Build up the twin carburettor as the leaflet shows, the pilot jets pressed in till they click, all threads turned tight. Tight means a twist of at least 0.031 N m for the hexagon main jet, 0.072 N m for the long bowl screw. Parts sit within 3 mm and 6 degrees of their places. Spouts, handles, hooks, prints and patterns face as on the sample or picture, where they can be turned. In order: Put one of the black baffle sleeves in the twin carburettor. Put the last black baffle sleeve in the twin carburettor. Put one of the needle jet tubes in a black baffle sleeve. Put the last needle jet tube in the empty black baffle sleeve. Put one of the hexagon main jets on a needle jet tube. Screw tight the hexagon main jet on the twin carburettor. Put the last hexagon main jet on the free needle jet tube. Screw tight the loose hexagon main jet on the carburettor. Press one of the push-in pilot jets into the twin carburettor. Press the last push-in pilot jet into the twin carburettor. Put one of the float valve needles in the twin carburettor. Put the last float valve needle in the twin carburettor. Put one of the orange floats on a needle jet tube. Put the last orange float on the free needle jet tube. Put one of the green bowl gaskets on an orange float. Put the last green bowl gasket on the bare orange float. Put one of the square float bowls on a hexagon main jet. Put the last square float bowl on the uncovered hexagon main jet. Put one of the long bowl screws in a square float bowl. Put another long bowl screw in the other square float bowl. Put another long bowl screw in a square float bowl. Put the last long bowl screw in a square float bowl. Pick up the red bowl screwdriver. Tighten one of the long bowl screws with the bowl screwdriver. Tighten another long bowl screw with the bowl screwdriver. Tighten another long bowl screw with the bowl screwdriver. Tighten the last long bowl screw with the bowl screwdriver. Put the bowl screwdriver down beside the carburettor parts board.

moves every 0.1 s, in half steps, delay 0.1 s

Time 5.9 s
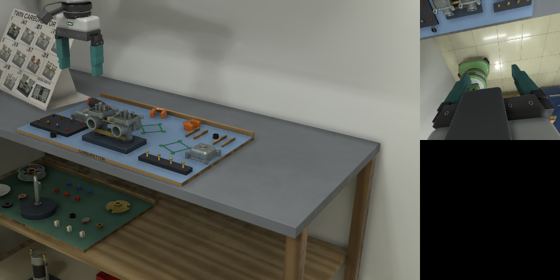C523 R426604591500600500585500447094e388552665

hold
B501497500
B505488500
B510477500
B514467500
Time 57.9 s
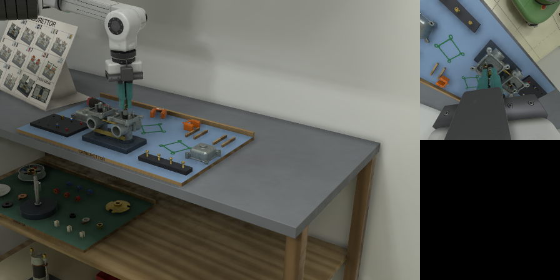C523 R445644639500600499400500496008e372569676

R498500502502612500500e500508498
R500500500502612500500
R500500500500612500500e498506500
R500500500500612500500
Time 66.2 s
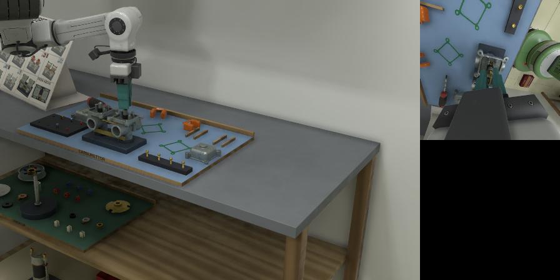C523 R445644640500600500516500401015e368606662

R500500500500390500500e502518490
R500498500500392500500e498500500
R500500500500392500500e500500500
R500500500500392500500e500502498
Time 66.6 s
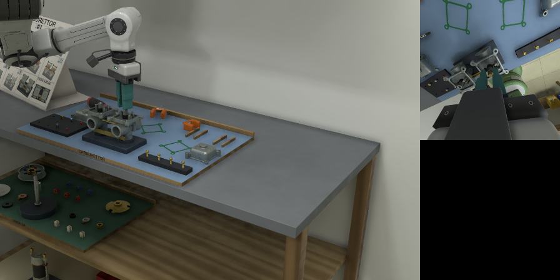C523 R445644640500600500576500434015e368608661

R498500500500392500500e500500500
R498498500500392500500e500502498
R500500500500392500500e502502498
R500500498500392500500e502500500
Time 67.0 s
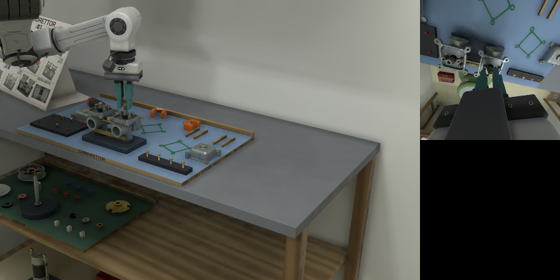C523 R445644639500600500600500507015e368609660

R500500500500392500500e504508493
R500500500500414500491e502514490
R500500500500454500500e501504496
R500500500500484500500
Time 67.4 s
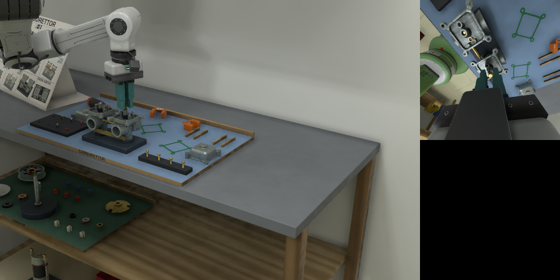C523 R445644640500600500572500569015e368610659

hold
hold
hold
hold
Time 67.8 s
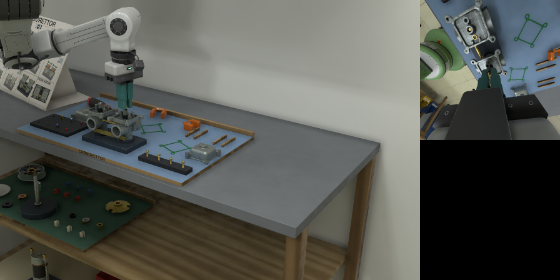C523 R445644640500600500571500570008e368610659

hold
R500500498500548500500e498470520
R500500498500596500500
R500500500500618500500
R500500500500620500500e500440531
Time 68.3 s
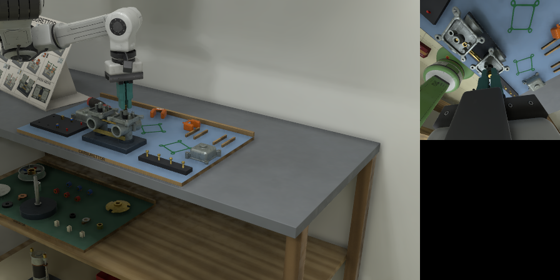C523 R445644640500600500597500523008e368602664

R498500500500620500500
R498500498500620500500
R498500498500620500500e505446524
R498500498500620502500
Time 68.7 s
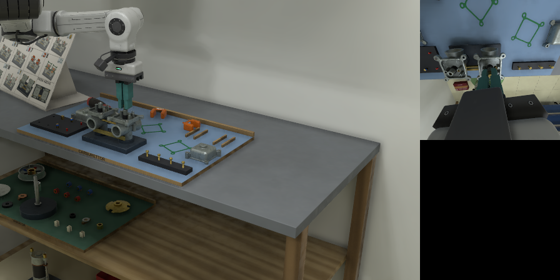C523 R445644640501600500580499440008e368590670

R498500500502620502500
R498500500500620500500e506448518
R498500500500620500500
R498500500500620500500
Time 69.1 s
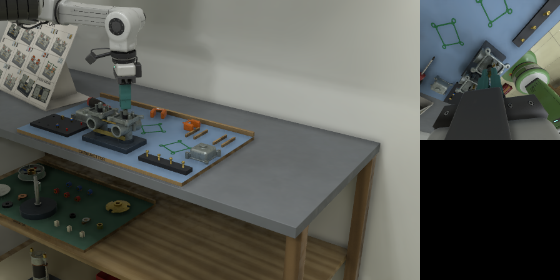C523 R445644639501600500505500400008e370579674

R498500500502620500500
R498500500502620500500e514456511
R498500502502618500500
R498500502500616500500e507476504
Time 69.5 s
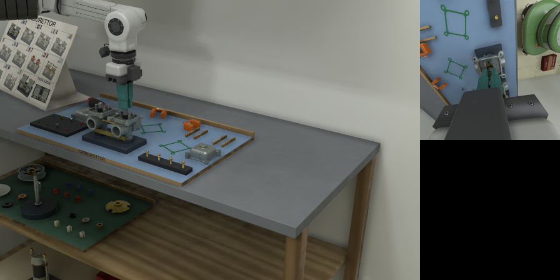C523 R445644639500600500427500432008e372570676

R498500502500614500500e500496500
R498500502502614500500
R498500502502614500500e500500500
R498500502502614500500e498502500
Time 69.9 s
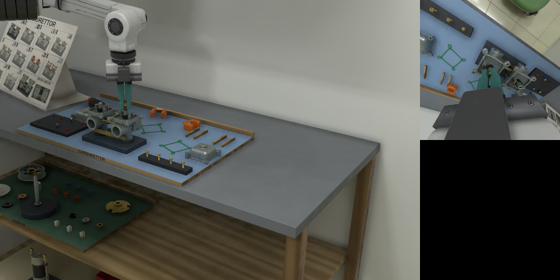C523 R445644639500600500400500508008e373569676

R500500502500614500500e498502500
R500500502500614500500e498502500
R500500502500614500500
R500500502502614500500e506494501
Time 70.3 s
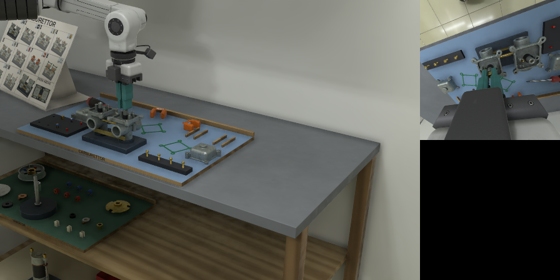C523 R445644639500600499447500585008e373568676

R500500502502588500507
R500498500
R500498500500482500500
R500498500500428500500
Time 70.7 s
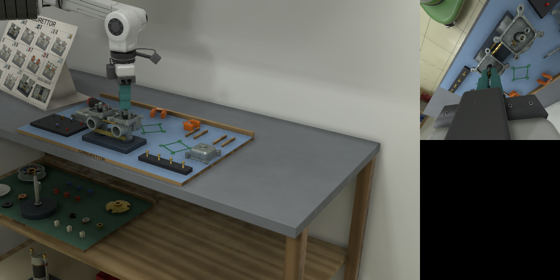C523 R445644639500600500466500594015e373568676

R500500500500394500500
R500500500500382500500
R500498500500380500500
R500500500502382500500
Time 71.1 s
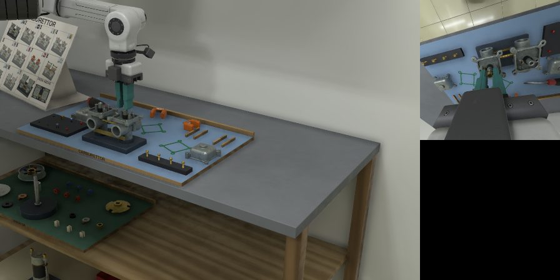C523 R445644639500600499409500540015e370577674

R500500500502382500500
R500500498500382500500
R500500500500382500500e493544484
R500500500500380500500
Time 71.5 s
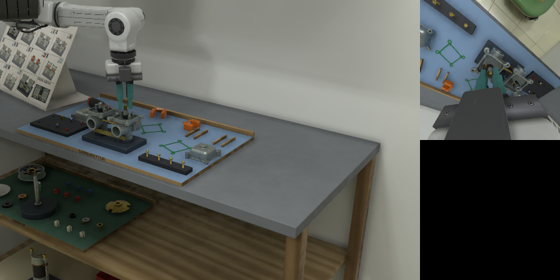C523 R445644639500600500410500457015e368587671

R500500500500380500500
R500500498500382500500
R500498498500382502500
R500498500500382502500
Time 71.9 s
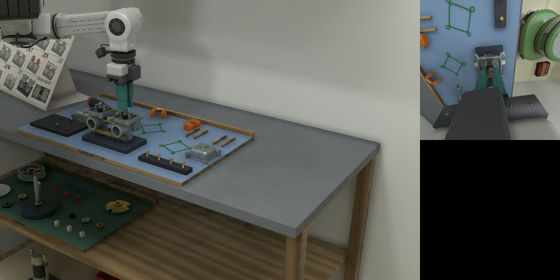C523 R445644639500600500474500403015e368598666

R500500500500382500500e502550474
R500500500502382500500
R500500500500384500500e504532480
R500500500500388500500e502516490
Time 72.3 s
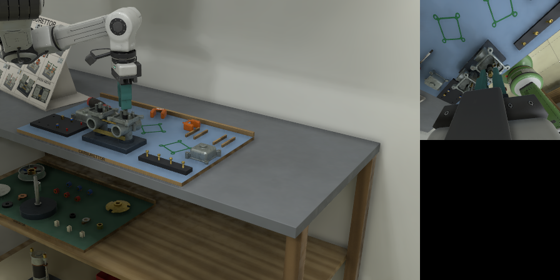C523 R445644639500600500556500417015e368608661

R498500500500390500500e500502498
R500500498500392500500e500498500
R500500500500392500500e501504496
R500500500500392500500e500502498
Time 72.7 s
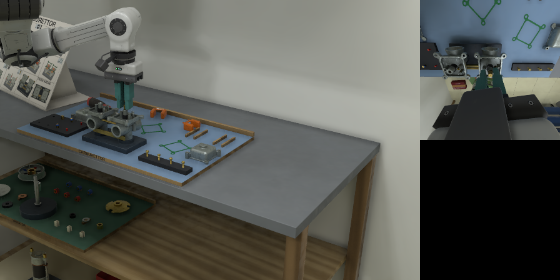C523 R445644639500600500600500492015e368608660

R500500500500392500500e500500500
R500498500500392500500e500504498
R500498500500394500491
R500500500500422500500e504526482
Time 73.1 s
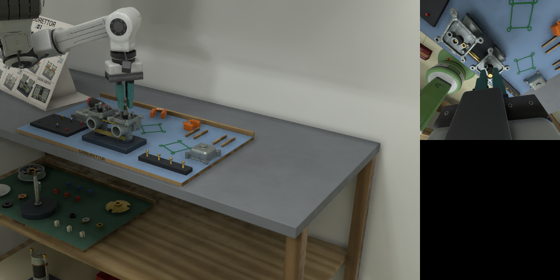C523 R445644640500600500583500556015e369611659

R500502498500460500500e501504496
hold
R500500500500498500500
hold
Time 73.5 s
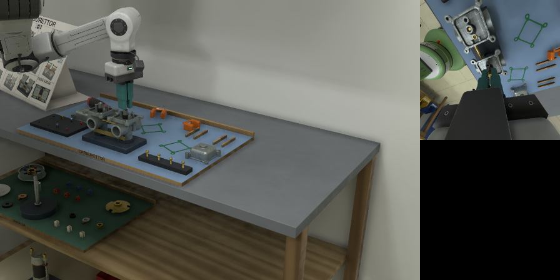C523 R445644640500600500571500570008e369611658

R500500500500500500497
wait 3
R500500500500550500500
R500500500500598500500e493448533
R500500500500618500500
R498500500500620500500
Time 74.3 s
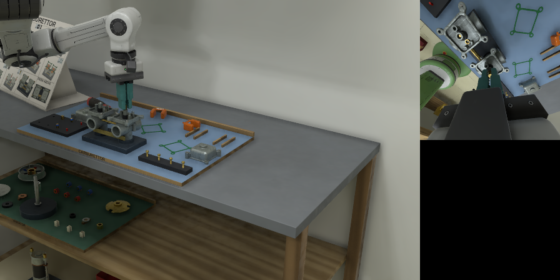C523 R445644640500600500597500522008e368603663

R498500500500620500500e500440531
R498500500500620500500
R498500500500620500500
R498500500502620502500e511444525
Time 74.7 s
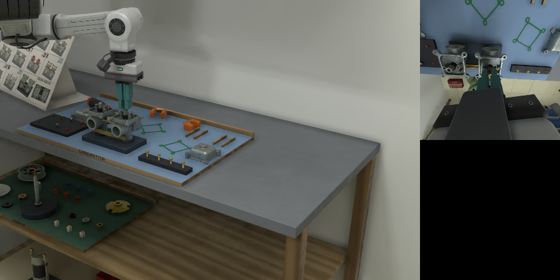C523 R445644639501600500580499440008e368592669

R498500500502620502500
R498500500500620500500
R498500500500620500500e506448518
R498500500502620500500
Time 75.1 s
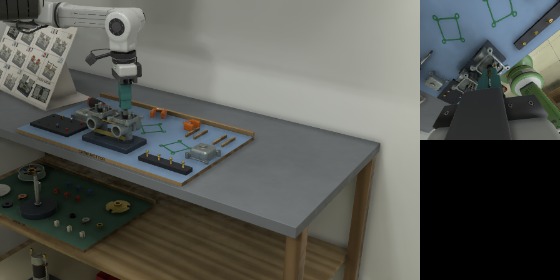C523 R445644639501600499516499401008e369581673

R498500500502620500500
R498500500500620502500
R498500500500620502500e516454512
R498500500500620500500
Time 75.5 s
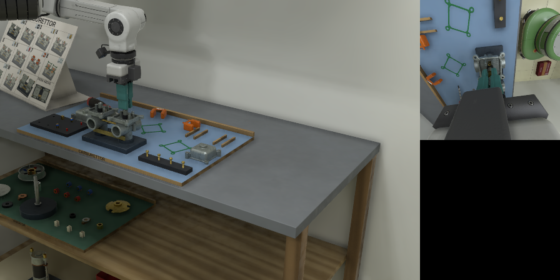C523 R445644639500600500435500424008e372572676

R498500500500618500500e503488503
R498500500502616500500
R498500500502614500500e502494502
R498500500500614500500e498506498
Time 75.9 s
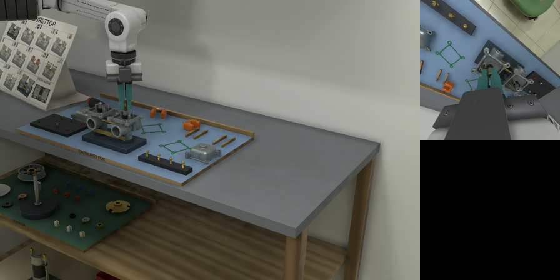C523 R445644639500600500400500500008e373568676

R500500502500614500500
R500500500500614500500e498504500
R500500500500614500500e498504500
R500500500500614500507e502498500
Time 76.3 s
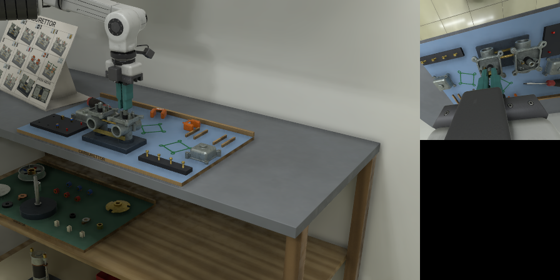C523 R445644639500600500432500573008e373569676

R500500500500584500500
Re498502500
R500498500500476500500
R500498500500422500500
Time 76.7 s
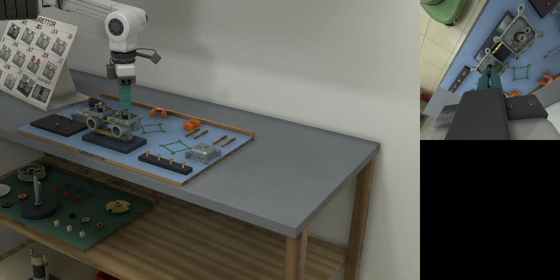C523 R445644639500600500466500594015e373570676

R498500500500390500500
R500500500500382500500
R500500498500382500500
R500500500502382500500
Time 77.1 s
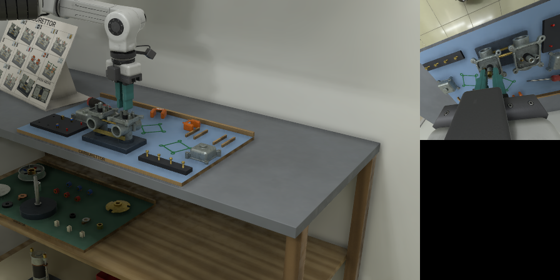C523 R445644640500600499408500539015e370579674

R500500500502382500500
R500498498500382500500e493542486
R500500498500380500500
R500500500500380500500
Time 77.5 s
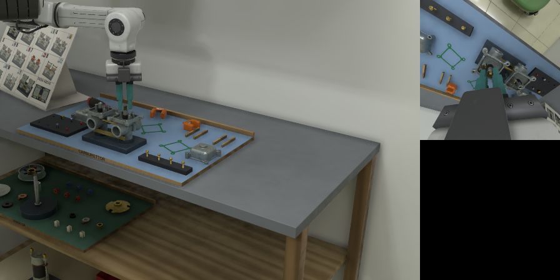C523 R445644639500600500411500455015e368588671

R500500500500382500500
R500498500500382500500
R500500500500382500500
R500500500500382502500
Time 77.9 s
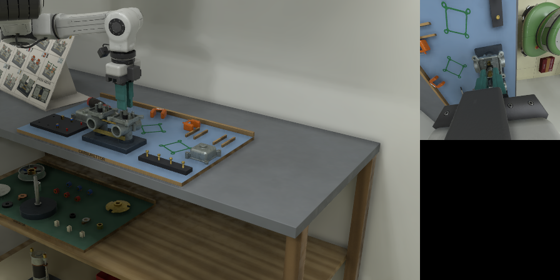C523 R445644640500600500466500406015e367600665

R500500500500384502500
R500500498500388500500e506548471
R500500498502392500500e503522486
R500500500502392500500e502496502
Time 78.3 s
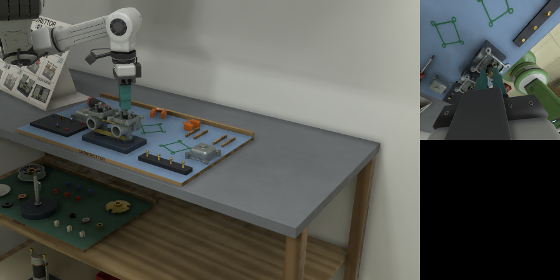C523 R445644639500600500547500411015e368609660

R500500500500392500500e500498502
R500498500500392500500e500500502
R500498500500392500500e500500500
R500500500500392500500e499504496
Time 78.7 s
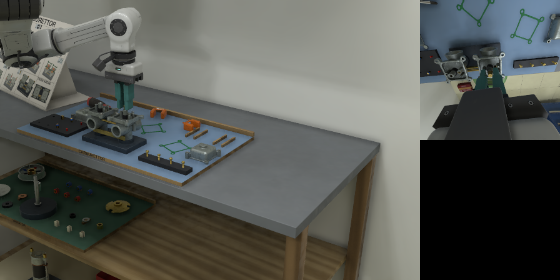C523 R445644639500600500595500470015e368608660

R500500500500392500500e498502500
R500500500500392500500e500500500
R500500500500392500491e500506498
R500500500500418500500e499510494
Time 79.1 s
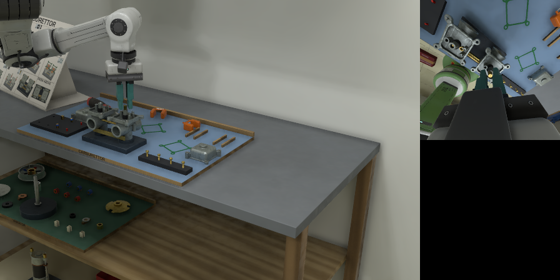C523 R445644640500600500588500547015e368609660

R500500500500458500500e498500500
R500500498500486500500
hold
hold
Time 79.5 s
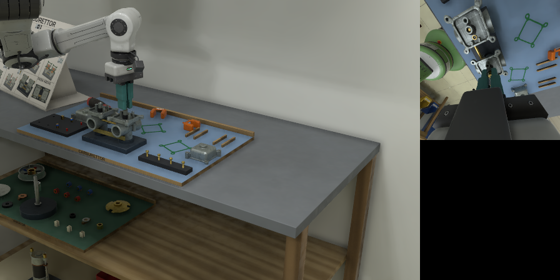C523 R445644640500600500571500570008e368609660

hold
hold
R500500498500548500500e496472518
R500500498500594500500
R500500500498616500500
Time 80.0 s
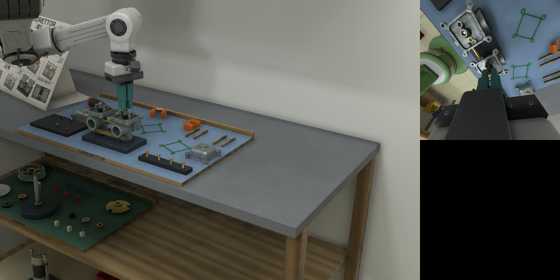C523 R445644640500600501590500544008e368604663

R500500498498616500500e497442532
R498500498500616500500
R498500498500616500500
R498500498500616500500
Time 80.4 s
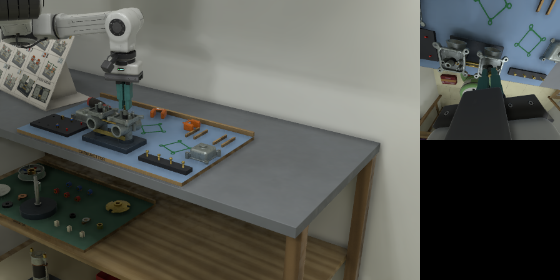C523 R445645640500600500588499452008e368593669

R498500500500616500500e508448520
R498500500500618502500
R498500500502618502500
R498500500500616500500e511452515
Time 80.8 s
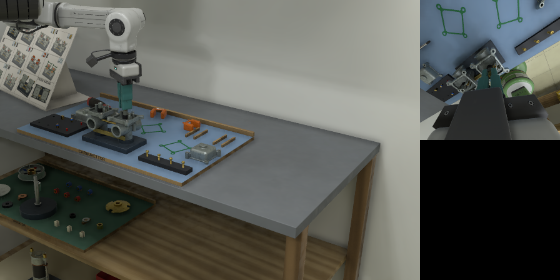C523 R445645639500600500532500405008e370583673

R498500500500616500500
R498500500500616500500
R498500500502616500500e514456511
R498500500502616500500
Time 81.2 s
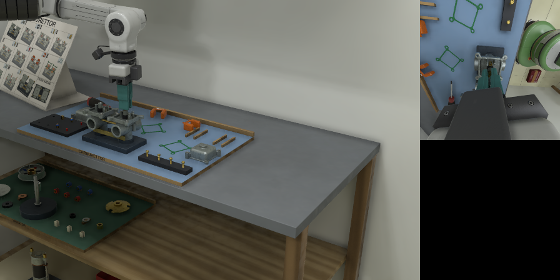C523 R445645639500600500450500413008e372573675

R498500502500616500500
R498500502500614500500e500494500
R498500502502612500500
R498500502502612500500e500500500
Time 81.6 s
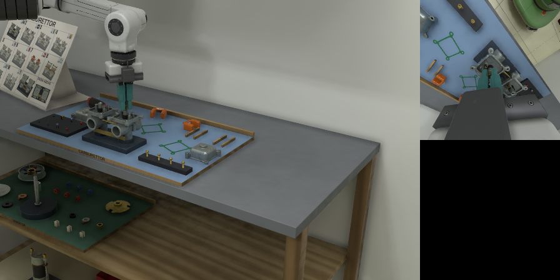C523 R445645639500600500402500478008e373569676

R498500502500612500500e496502499
R500500502500610500500e500498500
R500500502500610500500e502490502
R500500502502580500500
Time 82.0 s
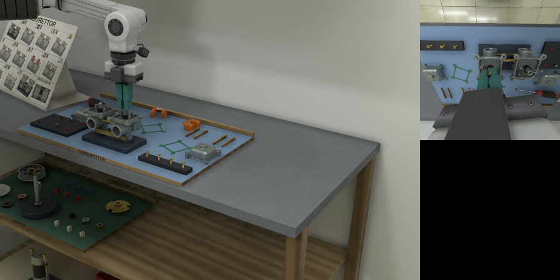C523 R445645639500600500417500555009e373568676

R500500500502536500500
hold
hold
R498500500500500500510
R498500500500500500506
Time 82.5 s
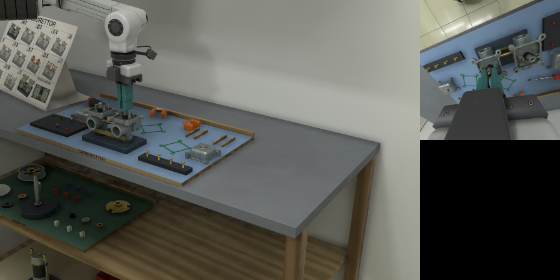C523 R445645639500600500426500568009e374567677

hold
hold
R500494500e494508499
R500482500e491516496
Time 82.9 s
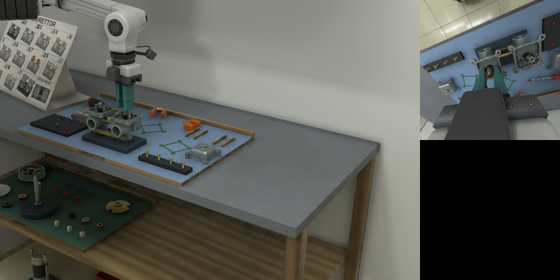C523 R445644639500600500426500568015e373568676

R497470503500496500500e483516494
R485460511500484500500e469504491
R471462522500466500505e450504485
R453480537500444500500e428510474
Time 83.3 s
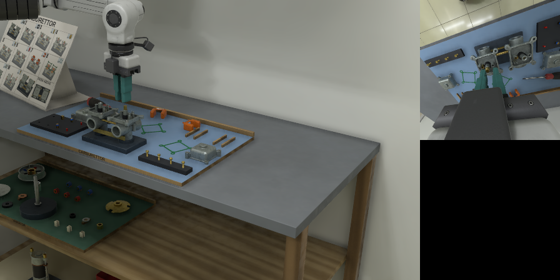C523 R442637642500600500419500558015e366570674

R441502547500430500500e413514465
R434518551500424500500e407516458
R431528553500422500500
R431532553500420500500
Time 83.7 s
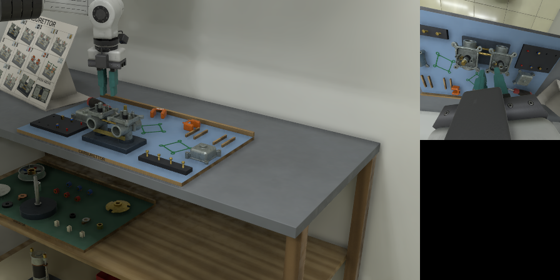C523 R429640652500600500400500508020e347573666

R431532553500420500500
R433532553500420500500
R433530553500422502500
R433532553500422502500
